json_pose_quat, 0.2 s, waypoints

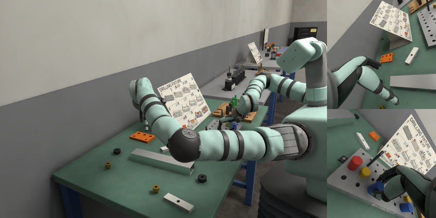R 423 33 70, 2 0 -100, 100 6 2, 21, tips 14 21 104, 21 55 105, 5 55 105. L 570 393 193, 0 0 -100, -87 50 0, 81, tips 13 10 103, 18 -89 104, 3 -90 105. Base. Camera -171 914 589, 72 -61 -34, -66 -75 -4
{"right": {"position": [0.423, 0.033, 0.070], "rotation": [0.007, 0.685, 0.729, 0.005], "gripper": 0.021, "thumb": [0.014, 0.021, 0.104], "index": [0.021, 0.055, 0.105], "middle": [0.005, 0.055, 0.105]}, "left": {"position": [0.570, 0.393, 0.193], "rotation": [0.000, -0.499, 0.866, -0.001], "gripper": 0.081, "thumb": [0.013, 0.010, 0.103], "index": [0.018, -0.089, 0.104], "middle": [0.003, -0.090, 0.105]}, "base": [0.000, 0.000, 0.000]}

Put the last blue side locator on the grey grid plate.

{"right": {"position": [0.423, 0.032, 0.064], "gripper": 0.007, "thumb": [0.015, 0.035, 0.100], "index": [0.019, 0.048, 0.104], "middle": [0.005, 0.049, 0.103]}, "left": {"position": [0.570, 0.393, 0.194], "rotation": [0.000, -0.501, 0.865, -0.002]}}
